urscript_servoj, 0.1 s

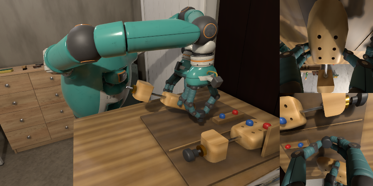R joints 127 38 -84 65 -76 88 -2, 613 -32 914, 3 3 -100, -56 -83 -4, 19, tips 0 -19 145, 12 17 146, -12 18 146. L joints 139 54 -108 95 -40 58 21, 488 10 913, -19 -40 -90, 88 -47 2, 75, tips 0 47 145, 12 -46 146, -12 -43 146. Torso joints 370. Base. Camera 789 -464 1160, -66 65 -37, 72 69 -8
servoj([2.2106, 0.6659, -1.4720, 1.1270, -1.3342, 1.5321, -0.0436]) # right
rq_move(216) # right
set_thumb([0.000, -0.019, 0.145]) # right
set_index([0.012, 0.017, 0.146]) # right
set_middle([-0.012, 0.018, 0.146]) # right
servoj([2.4328, 0.9485, -1.8929, 1.6542, -0.6899, 1.0124, 0.3635]) # left
rq_move(104) # left
set_thumb([0.000, 0.047, 0.145]) # left
set_index([0.012, -0.046, 0.146]) # left
set_middle([-0.012, -0.043, 0.146]) # left
set_torso([0.370])
set_base([0.000, 0.000, 0.0000])

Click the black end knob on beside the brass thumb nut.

servoj([2.2320, 0.8403, -1.4151, 1.3568, -1.3059, 1.5052, 0.0329]) # right
rq_move(246) # right
set_thumb([0.000, 0.001, 0.136]) # right
set_index([0.012, 0.002, 0.140]) # right
set_middle([-0.012, 0.000, 0.139]) # right
servoj([2.4298, 0.9503, -1.8878, 1.6480, -0.6812, 1.0215, 0.3584]) # left
rq_move(133) # left
set_thumb([0.000, 0.002, 0.135]) # left
set_index([0.012, -0.012, 0.139]) # left
set_middle([-0.012, -0.008, 0.137]) # left
